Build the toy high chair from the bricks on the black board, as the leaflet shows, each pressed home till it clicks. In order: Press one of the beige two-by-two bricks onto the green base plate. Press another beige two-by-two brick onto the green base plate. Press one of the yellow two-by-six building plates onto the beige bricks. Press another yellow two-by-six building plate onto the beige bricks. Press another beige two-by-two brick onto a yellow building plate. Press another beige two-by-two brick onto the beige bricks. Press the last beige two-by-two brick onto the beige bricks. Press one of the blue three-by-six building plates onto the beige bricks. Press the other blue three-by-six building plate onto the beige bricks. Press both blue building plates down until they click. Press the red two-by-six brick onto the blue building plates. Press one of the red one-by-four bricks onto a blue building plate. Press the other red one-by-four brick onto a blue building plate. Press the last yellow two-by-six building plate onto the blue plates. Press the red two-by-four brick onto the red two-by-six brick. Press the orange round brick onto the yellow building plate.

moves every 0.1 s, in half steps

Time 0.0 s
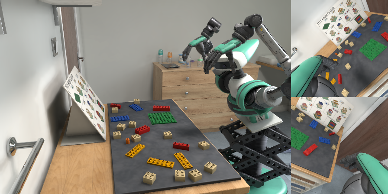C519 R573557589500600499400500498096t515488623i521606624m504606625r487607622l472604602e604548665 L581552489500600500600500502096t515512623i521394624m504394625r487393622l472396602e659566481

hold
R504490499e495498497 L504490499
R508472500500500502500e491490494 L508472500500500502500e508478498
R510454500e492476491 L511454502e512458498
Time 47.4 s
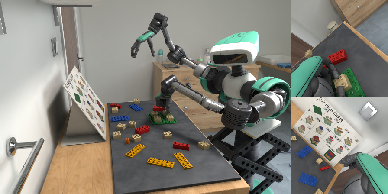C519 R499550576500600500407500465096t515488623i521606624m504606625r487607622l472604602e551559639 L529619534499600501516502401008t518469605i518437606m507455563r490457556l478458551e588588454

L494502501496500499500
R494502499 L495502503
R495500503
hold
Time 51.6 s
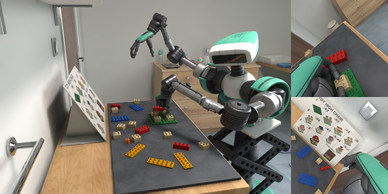C519 R498550576500600500406500465096t515488623i521606624m504606625r487607622l472604602e551558639 L529618534500600499518499402008t517470607i518438608m507455563r490457556l478458551e588588454

L497470464500476500500t500503500i500498500
L493472438500456500500t500502500i499497500m500500502r500501501l500501501
L490478414500440500500m500501506r500501502
L488484404500432500500i500498500m500502507r500502506l501502505
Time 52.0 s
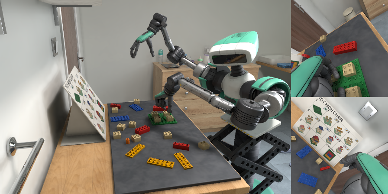C519 R498550576500600500406500465096t515488623i521606624m504606625r487607622l472604602e551558639 L527613520500600499549499413011t517472607i517435608m507456567r490458557l478459552e595584446

L487490399500430500500m500501507r500501504l501501503e565480448
L489496398500428500500m500500505r500501507l501501505e564480454
L489498398500428500500m500499504l500501504e558482463
L489498400500428500500l500501504
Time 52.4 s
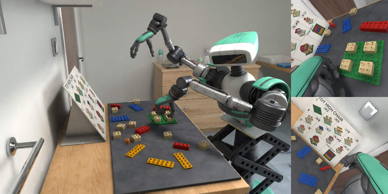C519 R498550576500600500406500465096t515488623i521606624m504606625r487607622l472604602e551559639 L525612500501600499585499448012t517472607i518434608m507456573r490460565l478461558e608581436

L489498400500428500500r500500502
L489502400500428500500
L487504400498428500500
L487504399498428500500t500500499e523490491
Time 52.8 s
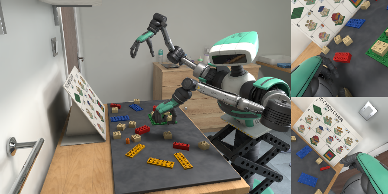C519 R498550576500600500406500465096t515488623i521606624m504606625r487607622l472604602e551559639 L522613479500600500600500496012t517472607i518434608m507456574r490460566l478461559e616579432

L487504399498428500500e515490495
L487504400500428500500e506492499
L487504400500428500500e496494503
L489506398500428498500e487492507
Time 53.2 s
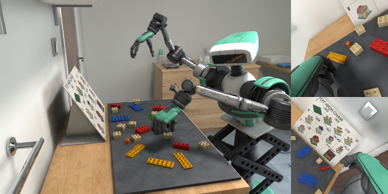C519 R498550576500600500406500465096t515488623i521606624m504606625r487607622l472604602e551558639 L520613458500600500589500545012t517472606i518434608m507456574r490460566l478461559e618578432

L487508399498428498500
L487510399498426498500
L487508400498428500500
L488510404498430500500
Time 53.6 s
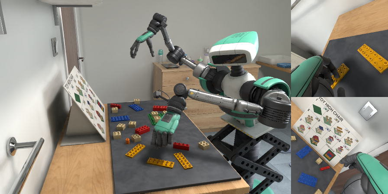C519 R498550576500600500406500465096t515488623i521606624m504606625r487607622l472604602e551559639 L517615438500600500555500583012t517472606i518434608m507456574r490460566l478461559e614577434

L492514422498444500500
L493516446498460500500
L496510472498478500500
hold
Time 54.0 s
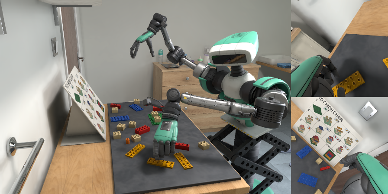C519 R498550576500600500406500465096t515488623i521606624m504606625r487607622l472604602e551559639 L516617427500600499533501595012t517472606i518434608m507456574r490460566l478461559e609578436

hold
hold
hold
L502512500502500498500e500498500
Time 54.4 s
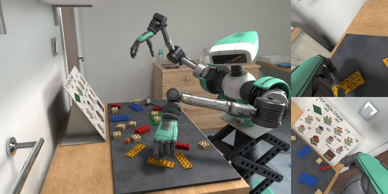C519 R498550576500600500406500465096t515488623i521606624m504606625r487607622l472604602e551559639 L516617428500600499533501594012t517472606i518434608m507456574r490460566l478461559e609578436

L504526499e504504497
L504532499e504508497
L502530500
L502520500
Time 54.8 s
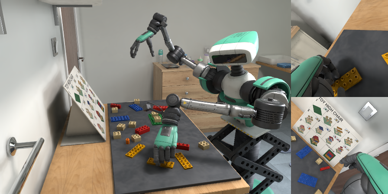C519 R498550576500600500406500465096t515488623i521606624m504606625r487607622l472604602e551558639 L516623428501600500533500595012t517472606i518434608m507456574r490460566l478461559e609579436

L502514502
hold
L500502500
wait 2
Lt500495500i500504500
hold
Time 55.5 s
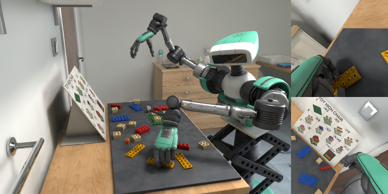C519 R498550576500600500406500465096t515488623i521606624m504606625r487607622l472604602e551558639 L517624428501600500533500595011t517471606i518435607m507456574r490460566l478461559e609580436

Li500504500
Lt500501500i500500501
Lt501498498i501504498m500500499r500500499l501499499
Lt501493496i501508496m500500497r500500497l501499497
Lt501490495i502511495
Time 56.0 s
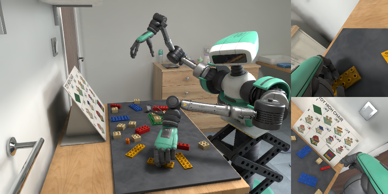C519 R498550576500600500406500465096t515488623i521606624m504606625r487607622l472604602e551558639 L516624428501600500533500595007t517469606i518437607m507456572r490459564l479461557e609580436

Lm500500497r500500497l501500497
L501496504t501489495i502511495m500500497r500500497
L500486508500502500500m500500497l500500498
L499476527500508500500t501491496i502510496m500500497r500500497l500500498
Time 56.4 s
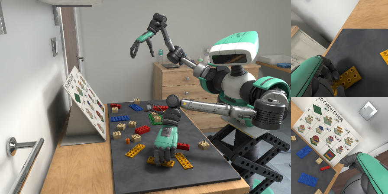C519 R498550576500600500406500465096t515488623i521606624m504606625r487607622l472604602e551558639 L516623429501600500534500594007t517469606i518437607m507456568r490460561l479460555e609580436

L499470553500516500500t501494498i501507498m500500497l500500498
L500472586500526500500t501495498i501506498m500500497r500499497l500499498
L497476613500536500500m500500497r500499497l500499498e495486505
L497480631502542500500m500500497e491484508
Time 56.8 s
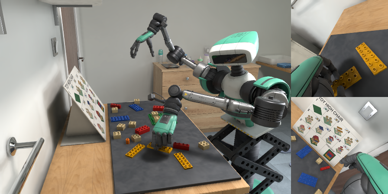C519 R498550576500600500406500465096t515488623i521606624m504606625r487607622l472604602e551558639 L516618447500600499552500585007t518469606i518437608m507456564r490459558l478460552e609578437

L498484637502544500500t500494497i501506497m500499498r500499498l500499499e482484514
L498486635502544500500t501493496i502507496l500499499
L498486635502544500500t501491496i502509496r500499499
L498490635502542500500t500493497i501508496r500499499
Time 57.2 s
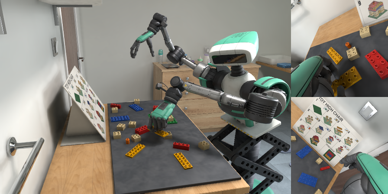C519 R498550576500600500406500465096t515488623i521606624m504606625r487607622l472604602e551558639 L516615475501600500576500565008t518469606i518437608m507455563r490458556l478459551e604576440

L498492637502542500500t500494498i500506497e462490532
L498494637500544500500t500495498i501505497e461486537
L498492635500544500500
L497494633502542500500t500494497i501506497
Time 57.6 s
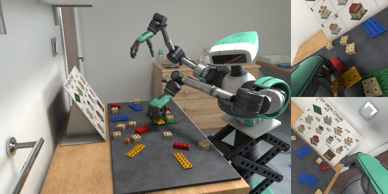C519 R498550576500600500406500465096t515488623i521606624m504606625r487607622l472604602e551559639 L515614503501600499592499540008t517469607i518437608m507455563r490457556l478459551e595574448

L498498627502540500500
L500502606502534500500i501507497e466498542
L499506576502524502500t501495498i501505498
L499506543502514502500t500494497i501506497
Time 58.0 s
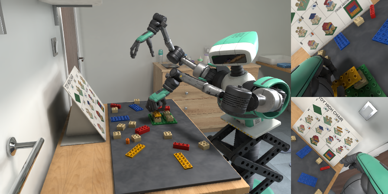C519 R498550577500600500406500465096t515488623i521606624m504606625r487607622l472604602e551559639 L515615523501600500598499519008t517469607i518437608m507455563r490457556l478459551e588574457

Lt500495498
L501500504500502500500
hold
Li501505498
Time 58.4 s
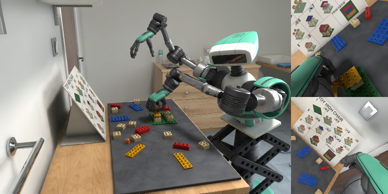C519 R498550576500600500406500465096t515488623i521606624m504606625r487607622l472604602e551559639 L515615524501600500598499517008t517469607i518438608m507455563r490457556l478459551e587574458

L501500496
L502504491500502500500
L504506491
L503504495
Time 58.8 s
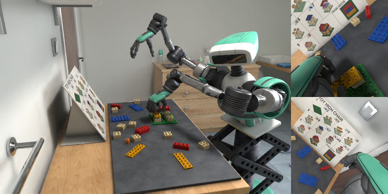C519 R498550576500600500406500465096t515488623i521606624m504606625r487607622l472604602e551559639 L515616523501600500599499516008t517469607i518438608m507455563r490457556l478459551e588575456

L502502500
L500502500
L500504500
L500506500
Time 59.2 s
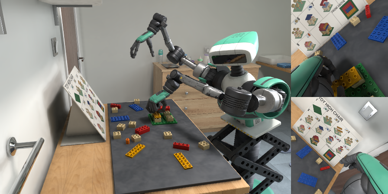C519 R498550576500600500406500465096t515488623i521606624m504606625r487607622l472604602e551559639 L515616523501600500599499516008t517469607i518438608m507455563r490457556l478459551e588575456

L500510500500500498500
L500518500501500496500
L500524500500500492500i501506497
L500532500502500489500t500493497i501507497
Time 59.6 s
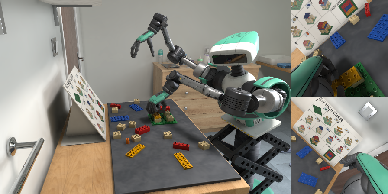C519 R498550576500600500406500465096t515488623i521606624m504606625r487607622l472604602e551559639 L515618523504600500599496516008t517469606i518437607m507455563r490457556l478459551e588576456

L500538500500500498500t501492497i502508497
L504542499495500515500t501491496i501509497
L504544499t501490496i502510497
L498544498500500490500t501489497i502512497e496508503
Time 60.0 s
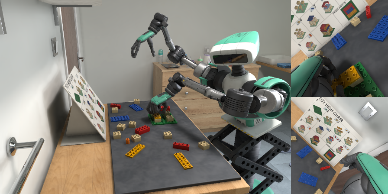C519 R499550577500600500406500465096t515488623i521606624m504606625r487607622l472604602e551559639 L515619523495600499598505517008t517468604i518435606m507455563r490457556l478459551e588577455

L496542499502500481500
L498542500498500492500
L500530500498500500500
L500510500
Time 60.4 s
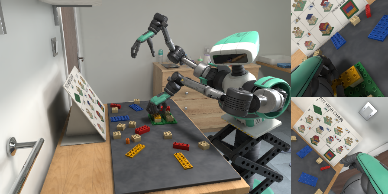C519 R498550577500600500406500465096t515488623i521606624m504606625r487607622l472604602e551559639 L515619523498600500599502517008t517469604i518436606m507455563r490457556l478459551e588576456

L498500500499502494500
L500500500
hold
hold
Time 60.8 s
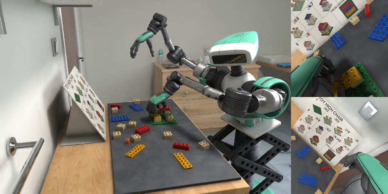C519 R498550576500600500406500465096t515488623i521606624m504606625r487607622l472604602e551559639 L515618523500600500599500516008t517469607i518438608m507455563r490457556l478459551e588576456

Lt501488494i502511494
Lt501494497i501506497
L500500500t500501500i500501500
L502494500i500499500
L501482496t500502500i500498500
L506474478500498500500t500503500i500497500
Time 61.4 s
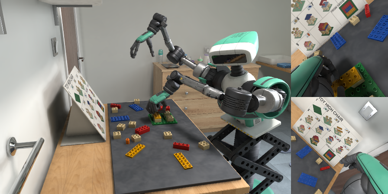C519 R498550576500600500406500465096t515488623i521606624m504606625r487607622l472604602e551558639 L515617522501600500599499516009t517470607i518437608m507455563r490457556l478459551e588575456

L513470452500496500500t500502500m500501503r500501502l500501501
L521474422500496500500m500501507r500502506l501503503e545494450
L526482390500496500500m500502507r500501505l501502505e566496433
L531492373500494500500m499500506r500501503
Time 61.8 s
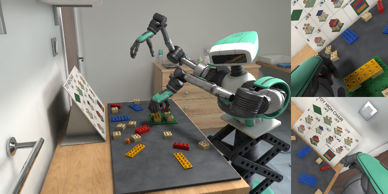C519 R498550577500600500406500465096t515488623i521606624m504606625r487607622l472604602e551559639 L519611508500600500598500519011t517472607i518435608m507457569r490459560l479461554e597574446

L531496367500494500500m499500505r500500502l500500502
L532502369500494498500r500500502l500499503
L532504369500494498500m500500502r500500502l500500504e591518446
L532508371500494500500r500500502l500500503e589514457
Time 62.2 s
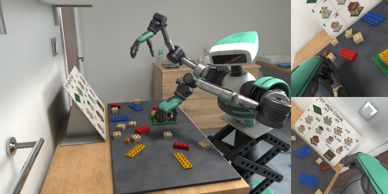C519 R498550576500600500406500465096t515488623i521606624m504606625r487607622l472604602e551559639 L525612481501600500597499523011t517472607i518434608m506457574r490459563l478461558e615578433

L532508369500494500500r500500502e590518463
L532510369500494500500r500500502e580520473
L530510369500494500500e576516480
L530512371500494500500
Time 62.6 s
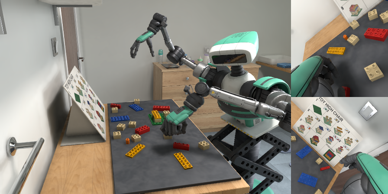C519 R498550576500600500406500465096t515488623i521606624m504606625r487607622l472604602e551558639 L531613457500600500596500526011t517472607i518434608m506457574r490459565l478461559e632581427

L530516377500494500500
L525516397
L517516427498496500500
L510514459
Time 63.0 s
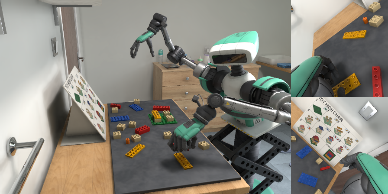C519 R498550576500600500406500465096t515488623i521606624m504606625r487607622l472604602e551558639 L537617433500600501596500530011t517472607i518434608m506457574r490459565l478461559e642584425

hold
hold
L500500502
hold
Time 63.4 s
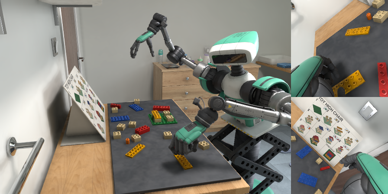C519 R498550576500600500406500465096t515488623i521606624m504606625r487607622l472604602e551558639 L537618431500600500595500530011t517472607i518434608m506457574r490459565l478461559e643585425

hold
L500512500
L500524498
L500530498
L500528500
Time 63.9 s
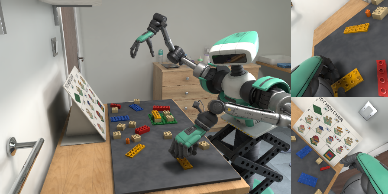C519 R498550576500600500406500465096t515488623i521606624m504606625r487607622l472604602e551558639 L537622430500600500595500530011t517472607i518434608m506457574r490459565l478461559e644586425

L502520500
L502512500
hold
hold
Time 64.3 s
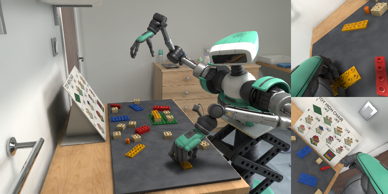C519 R498550576500600500406500465096t515488623i521606624m504606625r487607622l472604602e551558639 L537624430500600500595500530011t517472607i518435607m506457574r490459565l478461559e644586425

Li499500500
hold
Lt500497500i500502501
Lt500495500i500504501
hold
Li500499500
Lt500500499i500503499
Lt501496497i501507497m500500498r500500498l501500498
Lt501492495i502512495m500500497r500500497
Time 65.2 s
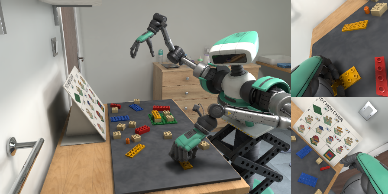C519 R498550576500600500406500465096t515488623i521606624m504606625r487607622l472604602e551558639 L537624430500600500595500530007t517469606i518437607m506457573r490459565l478461559e644586425

Lt501490495i502511495m500500497l501499497
L500498500t501489495i502511495m500500497r500500497
L500488502m500500497r500500497l501500498
L501476506i502512495m500500497l500500498
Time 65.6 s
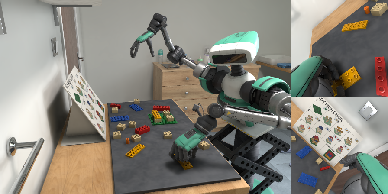C519 R498550576500600500406500465096t515488623i521606624m504606625r487607622l472604602e551558639 L537624430500600500595500530007t517469606i518437607m506457570r490459562l479460556e644586425

L498460529t501492496i501509496m500500497r500500497l500500498
L495452556500502500500t501495498i501506498m500500497l500500498
L493454593500504500500m500500497r499499497l500499498e470480502
L492464620500506500500m500500497l500499498e458474507
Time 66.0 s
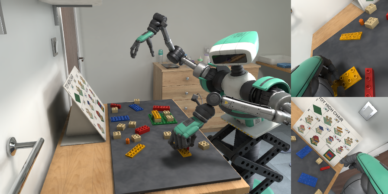C519 R498550576500600500406500465096t515488623i521606624m504606625r487607622l472604602e551559639 L536616441500600500596500529007t517469607i518438608m506457565r490459558l479460553e640584426

L492478637502506500500m500499498l500499498
L490482639502506500500t500493497i501506497r500499499
L493494640502506498500t501492496i502507496m500499499l500499499
L490494639500506500500t501491495i502509495r500499499e419478525
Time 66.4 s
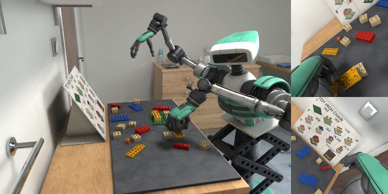C519 R498550577500600500406500465096t515488623i521606624m504606625r487607622l472604602e552558639 L535612465500600500597500526007t517469607i518438608m506456563r490458557l478459551e628580428

L490498639500506500500t501490495i502510495r500499499e417472532
L492500637t501488494i502511494
L492498639502506500500
L492502637502506500500
